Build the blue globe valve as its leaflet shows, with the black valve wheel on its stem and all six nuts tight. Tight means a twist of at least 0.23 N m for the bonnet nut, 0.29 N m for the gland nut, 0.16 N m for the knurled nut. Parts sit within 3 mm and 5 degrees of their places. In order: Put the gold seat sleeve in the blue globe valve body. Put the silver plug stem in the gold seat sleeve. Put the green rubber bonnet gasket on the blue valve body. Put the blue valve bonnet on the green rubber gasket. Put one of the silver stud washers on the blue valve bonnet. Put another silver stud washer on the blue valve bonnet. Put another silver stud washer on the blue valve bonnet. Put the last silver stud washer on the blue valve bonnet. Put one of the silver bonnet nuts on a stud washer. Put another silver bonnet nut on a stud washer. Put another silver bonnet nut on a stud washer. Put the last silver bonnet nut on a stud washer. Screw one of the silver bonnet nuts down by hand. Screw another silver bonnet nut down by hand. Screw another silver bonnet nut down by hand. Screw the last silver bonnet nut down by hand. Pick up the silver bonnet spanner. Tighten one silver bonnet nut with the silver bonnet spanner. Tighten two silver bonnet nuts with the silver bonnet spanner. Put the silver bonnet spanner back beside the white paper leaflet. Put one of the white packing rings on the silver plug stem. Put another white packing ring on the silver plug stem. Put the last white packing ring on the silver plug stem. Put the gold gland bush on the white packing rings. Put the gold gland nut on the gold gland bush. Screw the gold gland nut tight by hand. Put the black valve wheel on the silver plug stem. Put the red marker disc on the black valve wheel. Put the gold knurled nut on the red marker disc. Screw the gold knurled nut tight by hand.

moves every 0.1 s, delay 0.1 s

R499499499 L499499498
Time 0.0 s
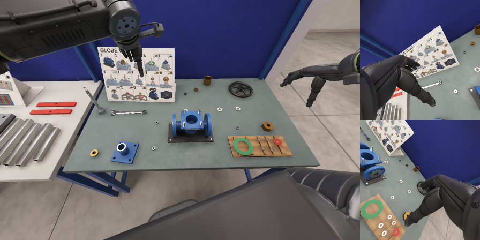C553 R592571329500600500469500595081t513490603i518589604m503589605r489590602l476588586e624562246 L465563355499600500531500405080t513510603i518411604m503410605r489410602l476412586e414523283 E482553

R499497498 L499497499
R499492498e500492500 L499491499e501493501
R499483498e500484500 L500484499e501484501
R499475499e500475500 L500476498e501476501
R500469498e500472502 L500470498e501472500
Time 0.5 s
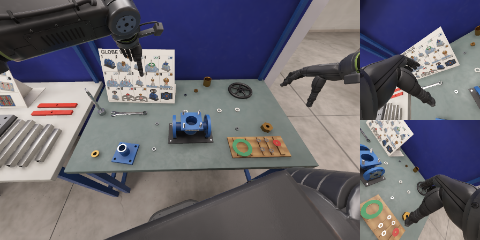C553 R592571329500600500469500595081t513490603i518589604m503589605r489590602l476588586e624563246 L465562355499600500531500405080t513510603i518411604m503410605r489410602l476412586e415524283 E482553

R500466499e501470503 L499465498e502471500
R499469499e500473503 L499469498e501473500
R499472499e500473502 L499472498e501474500
R499474498e500475501 L499475499e501475501
R499474498e500475500 L499474499e501475501
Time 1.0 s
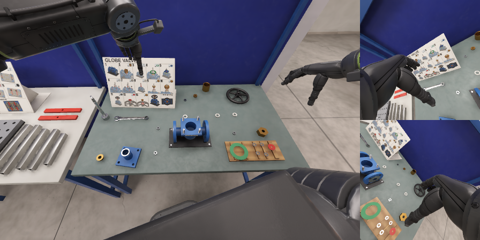C553 R592569329500600500469500595081t513490603i518589604m503589605r489590602l476588586e624562247 L465561355499600500531500405080t513510603i518411604m503410605r489410602l476412586e415524283 E482553

R499473498e500474500 L499474498e501474501
R499473499e500473501 L499473498e501474500
R500475499e500475501 L499475498e501476500
R500480498e500478499 L499480498e500479501
Re500484497 Le500486502
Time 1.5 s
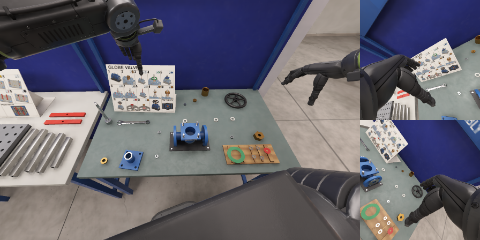C553 R592569329500600500469500595081t513490603i518589604m503589605r489590602l476588586e624562247 L465561355499600500531500405080t513510603i518411604m503410605r489410602l476412586e415523283 E482553

R499495498
hold
hold
L500498499
B505500497
B513500491
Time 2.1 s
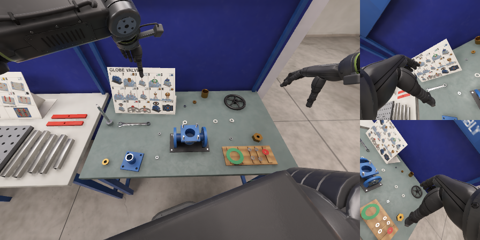C553 R592571329500600500469500595081t513490603i518589604m503589605r489590602l476588586e624562245 L465563355499600500531500405080t513510603i518411604m503410605r489410602l476412586e414523283 E482553

B523499484
B532499478
L498502504 B541499472
B547498468
B552497465
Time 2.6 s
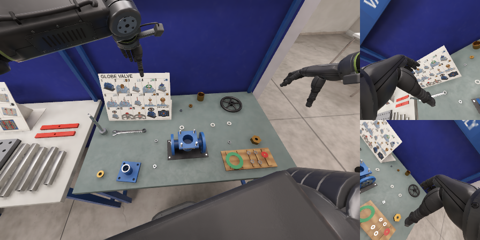C553 R592571330500600501469499595081t513490603i518589604m503589605r489590602l476588586e624562247 L466562356499600500531500405080t513510603i518411604m503410605r489410602l476412586e414523284 E482553

B554498463
B555498462
B554497463
B551497465
B545498469
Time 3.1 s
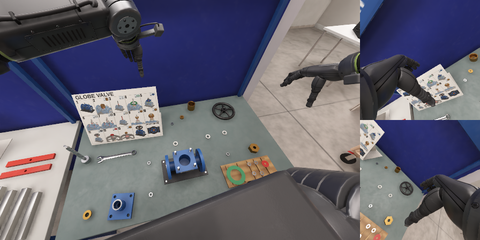C553 R593571329500600500469500595081t513490603i518589604m503589605r489590602l476588586e624562245 L466563355499600500531500405080t513510603i518411604m503410605r489410602l476412586e415523283 E482553

B538499474
B530499479
B521500485
B511500493
hold
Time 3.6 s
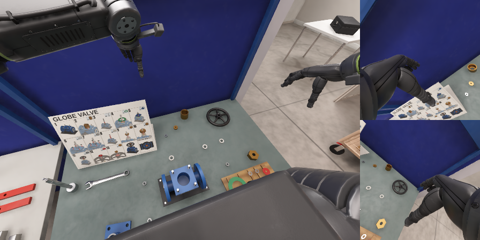C553 R593571328500600500469500595081t513490603i518589604m503589605r489590602l476588586e624562244 L466563354499600499531500405080t513510603i518411604m503410605r489410602l476412586e415523281 E482553

hold
hold
hold
hold
hold
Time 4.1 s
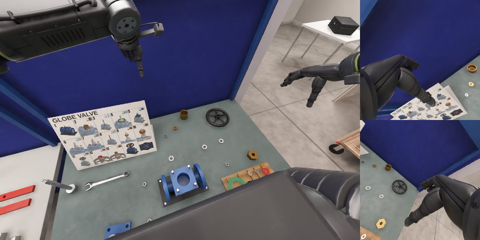C553 R592571329500600500469499595081t513490603i518589604m503589605r489590602l476588586e624562246 L465562355499600500531500405080t513510603i518411604m503410605r489410602l476412586e414523283 E482553

L500501498500501499500
L504504495499503498500
L508509493497505496500e497514504
L512515491495508494500e496523506
L516521489493511491500e494531507
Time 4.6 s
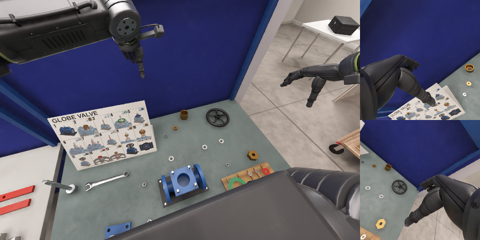C553 R592571329500600500469500595081t513490603i518589604m503589605r489590602l476588586e624562246 L467564354501600498528498404080t513510603i518411604m503410605r489410602l476412586e414525283 E482553

L519525487492514488500e492538506
L520527484492516486500e491544505
L520527482493518483500e489552502
Re500499501 L518526480494518480500e489560498
L515525479495518478500e490567494
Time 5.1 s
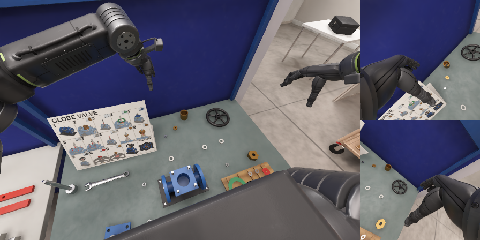C553 R592571329500600500469500595081t513490603i518589604m503589605r489590602l476588586e624561245 L476575348517597485505484401080t513510603i518411604m503410605r489410602l476412586e410541285 E482553

L508524479497516477500e490572487
L501524480499514475500e491576479
L491525481501512475500e492576471
L481526482504509475500e493575462
L471528482506504477500e495573453
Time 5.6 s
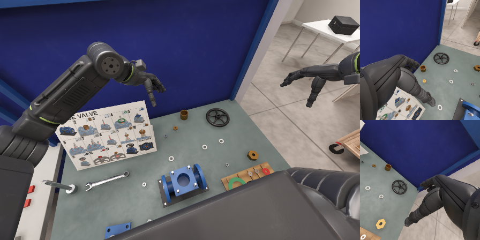C553 R592571329500600500469500595081t513490603i518589604m503589605r489590602l476588586e624562245 L480585340544586473475483405080t513510603i518411604m503410605r489410602l476412586e405573279 E482553

L461533480507500479500e498570444
L452537478508496482500e500564436
L444542474509493487500e502556430
L439545469509491491500e503547425
L436548463509489496500e504538422
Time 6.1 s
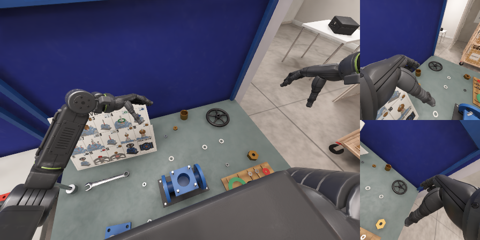C553 R593571329500600500469500595081t513490603i518589604m503589605r489590602l476588586e624562246 L464599332568571483473503404080t513510603i518411604m503410605r489410602l476412586e404602254 E482553

L435548457508488501500e505528421
L435547452506487506500e506518422
L437543448505488509500e506509425
L440539446503490512500e505501429
L445533445502492514500e504495435
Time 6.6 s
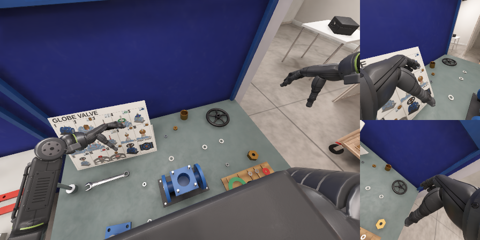C553 R593571329500600500469500595081t513490603i518589604m503589605r489590602l476588586e624562246 L436620315569572504491515402080t513510603i518411604m503410605r489410602l476412586e406615219 E482553

L451528446501493515500e504490441
L456522449500495516500e503486447
L462516453499497515500
L468511459498498514500
L474508466498499512500
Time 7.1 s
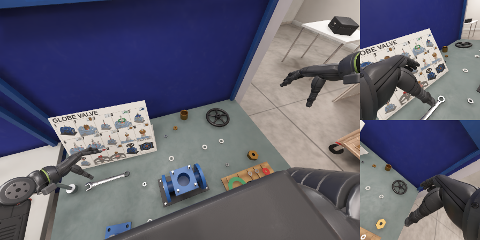C553 R593571330500600500469500595081t513490603i518589604m503589605r489590602l476588586e624562246 L414632293551585513498516401080t513510603i518411604m503410605r489410602l476412586e408611194 E482553

L480505474498500509500
L486503481499500507500
L492501488
hold
hold
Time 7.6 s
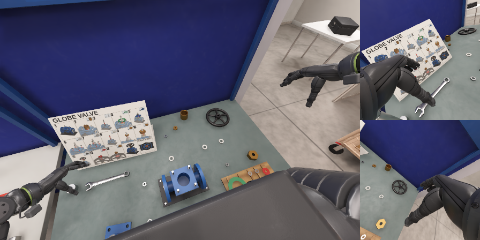C553 R593571330500600500469500595081t513490603i518589604m503589605r489590602l476588586e624562246 L405635282538592512497514401080t513510603i518411604m503410605r489410602l476412586e409606184 E482553

hold
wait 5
Ri501500500r500493501l500499501
Rm501500500r500468497l501483506
Ri502500500m502500500r501447475l505457499
Rr502456458l506448476
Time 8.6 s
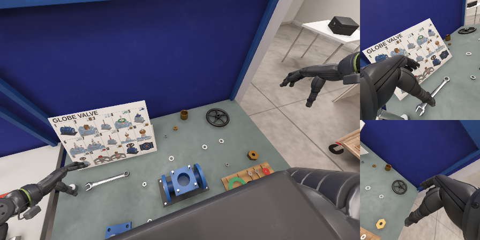C553 R593571330500600500469500595081t513490603i519589604m504589605r490566602l477576591e624562246 L405635281538592512497514401080t513510603i518411604m503410605r489410602l476412586e409606184 E482553

Rr501479463l504467460
Rr500498480
Rr500500492l500501485
Rr501500496
R500500499r501500498
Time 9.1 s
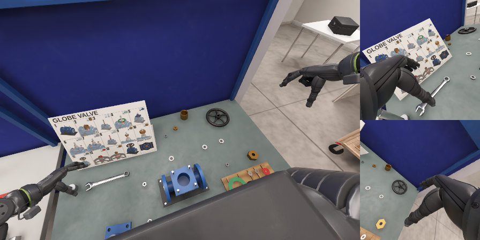C553 R593571330500600500469500595081t513489603i520589604m505589605r491534557l482533551e624562246 L405635281538592512497514401080t513510603i518411604m503410605r489410602l476412586e409606184 E482553

R504502500500502501500r500500499
R510507502500506503500r500500499e498509498
R518514505501510506500e496516496
R526523508501514508500e495523491
R531533509500517511500e492530491
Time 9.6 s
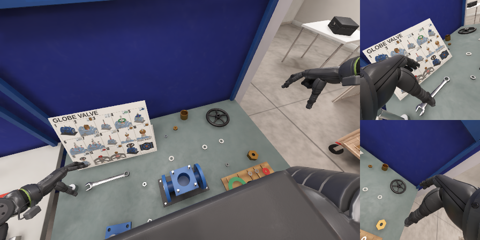C553 R597574331495600501477498597081t513489603i520589604m505589605r492534556l482533550e624564245 L405635281538592512497514401080t513510603i518411604m503410605r489410602l476412586e409606184 E482553

R534545510499521513500e488539492
R532559512498523515500e483548494
R524575514497523517500e478554498
R510590517495522519500e471560504
R489602522494519520500e463564512
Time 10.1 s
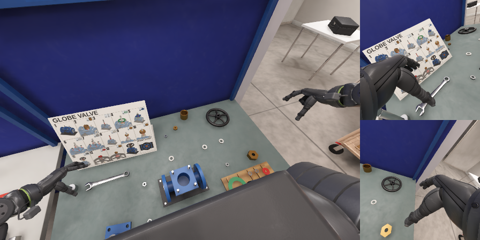C553 R609598336473596503509500600081t513489603i520589604m505589605r492534556l482533550e618581243 L405634281538592512497514401080t513510603i518411604m503410605r489410602l476412586e409606184 E482553

R464609528492515520500e455565521
R435610535491510518500e447563531
R408601543491503514500e441556543
R390585550493495508500e439545554
R382564554496487500500e441531563
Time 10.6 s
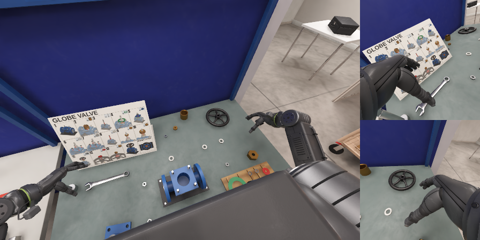C553 R586644351448585496523518596081t513489603i520589604m505589605r492534556l482533550e598608253 L405634281538592512497514401080t513510603i518411604m503410605r489410602l476412586e408606184 E482553

R381544555500482493500e443518567
R385526553504479488500e445506568
R392510549507477484500e447496565 L500500499
R403497545510477482500e451487560
R416487540512479480500e456482554
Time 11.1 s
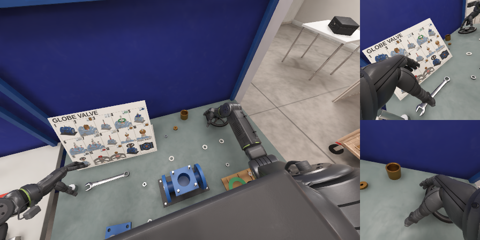C553 R537661373462591483497517599081t513489603i520589604m505589605r492534556l482533550e574616282 L405635281538592512497514401080t513510603i518411604m503410605r489410602l476412586e409606183 E482553

R430481536513481480500e461478547
R444478532513484481500e466478539
R457477527512486484500e472479532
R469479521511489487500e478482524
R480483515508492490500e485486516
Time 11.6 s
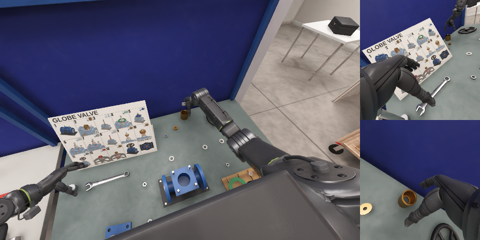C553 R510653389493600494473504596081t513489603i520589604m505589605r492534556l482533550e558607302 L405635281538592512497514401080t513510603i518411604m503410605r489410602l476412586e409606183 E482553

R489489509506496494500e491491510
hold
hold
hold
hold
hold
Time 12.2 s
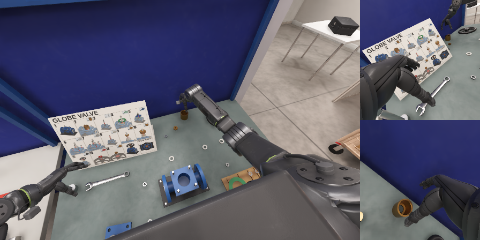C553 R507650392500600500469500595081t513489603i520589604m505589605r492534556l482533550e554603306 L405635281538592512497514401080t513510603i518411604m503410605r489410602l476412586e409606183 E482553

R501499499
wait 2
R502510498t500501500i500497501m500499500
R502520498t500506501i500492501m500493500
R501525498t500509501i500493501m500489500
R501522499t500508501i500495500m500495500
R501515499t500503500
R501508499t500510501i500495500m500496500r500500499l500500499
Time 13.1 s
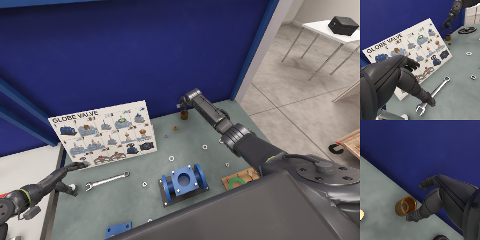C553 R507658392500600500469500595070t513498604i520581606m505581605r492534556l482533550e552604306 L405635281538592512497514401080t513510603i518411604m503410605r489410602l476412586e409606183 E482553

R501503499t500501500i500499500m500498500r499500500
Rt500507500i500497500m500496500r500500499
Rt500497500i500501500m501500500r500500501l501500500
Rt500497500m500501500
Rm500501500
hold
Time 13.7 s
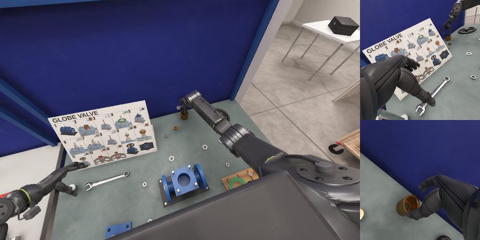C553 R507660392500600500469500595065t513501605i520578606m506579605r492534556l482533550e552605305 L405635281538592512497514401080t513510603i518411604m503410605r489410602l476412586e409606183 E482553

hold
R503509498499500501500
R505517498
R505521498
R503517498
R501511498
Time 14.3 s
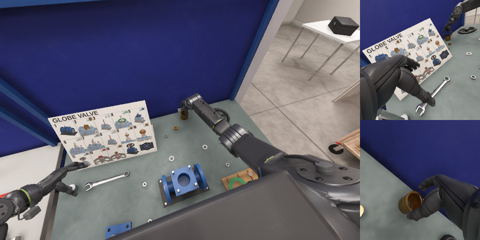C553 R508665392499600499469501595066t513500605i520578606m505579605r492534556l482533550e551605305 L405635281538592512497514401080t513510603i518411604m503410605r489410602l476412586e409606183 E482553

hold
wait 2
Rt500501500i500498500m500497500
Rt500506500i500492500m500492500
Rt500510500i500489500m500488500
Rt500510500i500489500m500489500
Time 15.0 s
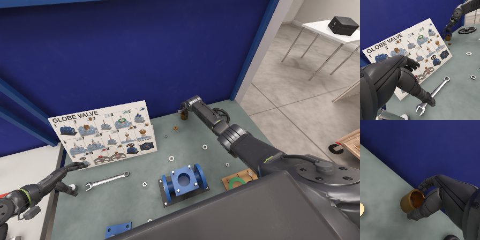C553 R508668391499600499469500595061t513502605i520575606m505575605r492534556l482533550e549605305 L405635281538592512497514401080t513510603i518411604m503410605r489410602l476412586e409606183 E482553

Rt500508500i500496500m500495500
Rt500500499i500499500m500499500r500500499
Rt500506500i500497500m500497499r500500498l500500499
Rt501513499i499494499m500493498r500500497l500500498
Rt501514499i499493499
Rt501516498i499491499m500491498r500500498l501500498
Rr500500498l501500498
Rr500500498
Rr500500498l500500498
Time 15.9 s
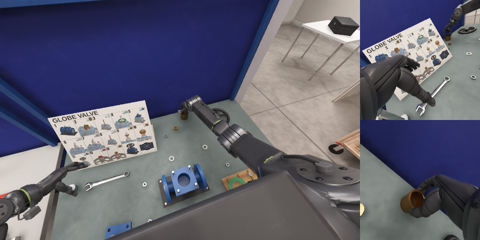C553 R508668391499600499469501595046t513509605i520568605m505568605r492533552l483533546e549605305 L405635281538592512497514401080t513510603i518411604m503410605r489410602l476412586e409606183 E482553

hold
R501498499r500500498l500500498
R501494500
R501490500
R500486500r500501499l500501499
R500486499
R500488499
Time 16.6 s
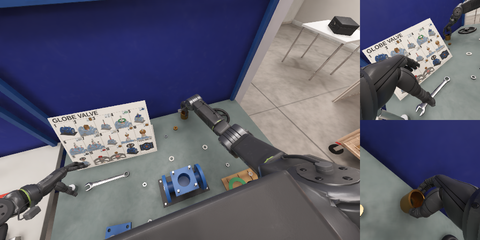C553 R508665391499600499469501595046t513509605i520568605m505568605r492533549l482534544e550605305 L405635281538592512497514401080t513510603i518411604m503410605r489410602l476412586e409606183 E482553

Rr500501499l500501499
R501496499
hold
hold
R501497499r499501499
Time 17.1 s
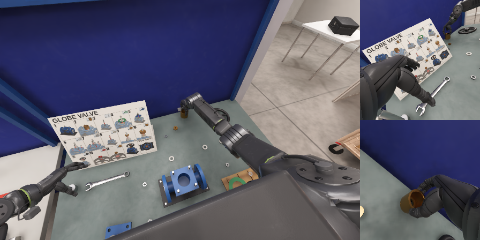C553 R508663391499600499469501595046t513509605i520568605m505568605r492535548l482535543e551605305 L405635281538592512497514401080t513510603i518411604m503410605r489410602l476412586e409606183 E482553

R501493499e500494501 L501494499e497494501
R501486499e500487501 L501487499e497486501
R501476499e500479501 L501478499e497479501
R501469499e501475501 L501471498e498475501
R501467498e501474501 L501468498e498474501
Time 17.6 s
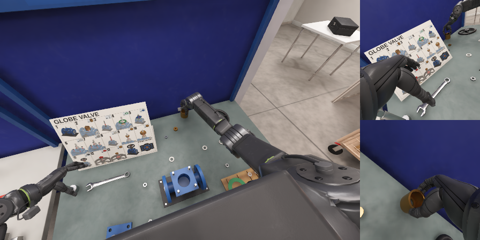C553 R508662391499600499469501595046t513509605i520568605m505568605r491536547l482535543e552605305 L405634281538592512497514401080t513510603i518411604m503410605r489410602l476412586e409605182 E482553

R501470499e500474501 L501470498e498474501
R500473499e499474501 L500474499e499475502
R500473499e498474501 L500475499e499475502
R500476499e497474501 L500478499e500476502
R501483499e496477501 L501484499e501480502
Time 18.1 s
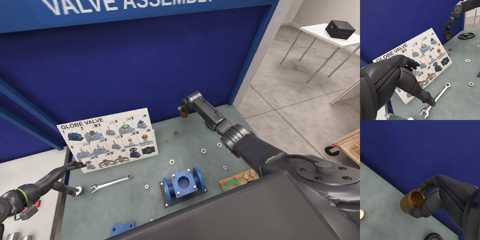C553 R508661391499600499469500595046t513509605i520568605m505568605r491536547l482535543e552605305 L405633281538592512497514401080t513510603i518411604m503410605r489410602l476412586e408605182 E482553

hold
hold
hold
hold
hold
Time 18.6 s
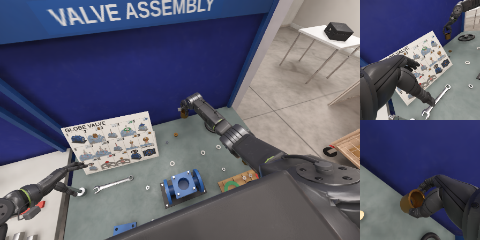C553 R508663391499600499469501595046t513509605i520568605m505568605r491536547l482535543e551605305 L405635281538592512497514401080t513510603i518411604m503410605r489410602l476412586e409605182 E482553

hold
B496500500
B483500501
B469499503
R502494493 B461499504
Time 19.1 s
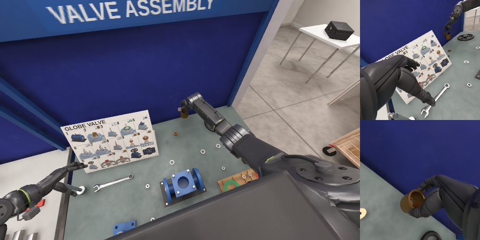C553 R509664390500600498469501595046t513509605i520568605m505568605r491536547l482535543e552605303 L405635279539592511497513401080t513510603i518411604m503410605r489410602l476412586e409605181 E482553

L503497492501500501500 B464499503
R501496497 B476500502
hold
hold
hold
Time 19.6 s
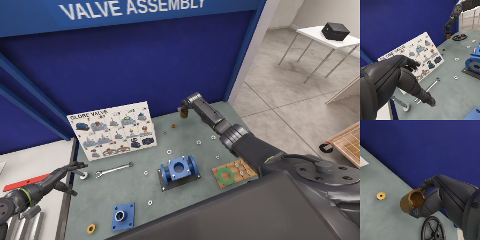C552 R507662393499600500469500595046t513508605i520567605m505567605r491536547l482535543e550605309 L404634282538592512497515401080t513510603i518411604m503410605r489410602l476412586e408605186 E482553

hold
hold
L504496491
hold
hold
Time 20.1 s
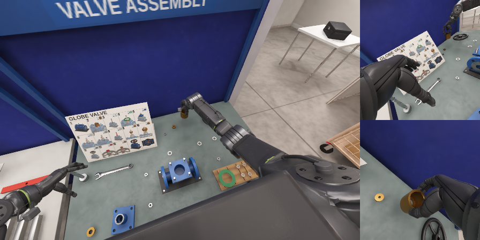C553 R508662391499600500469500595046t513508605i520567605m505567605r491536547l482535543e551605305 L405634281538592512497514401080t513510603i518411604m503410605r489410602l476412586e409605183 E482553

hold
hold
hold
hold
R501487495
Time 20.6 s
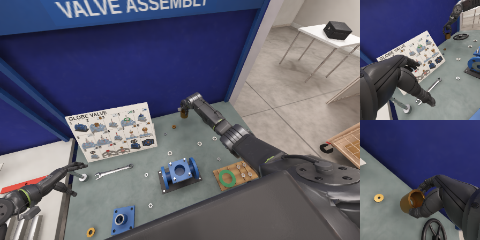C553 R508663391499600499469501595046t513508605i520567605m505567605r491536547l482535543e552605304 L405635280538592512497514401080t513510603i518411604m503410605r489410602l476412586e409605182 E482553

R500478493
R499469482
R498466469
R497471454
R496478443
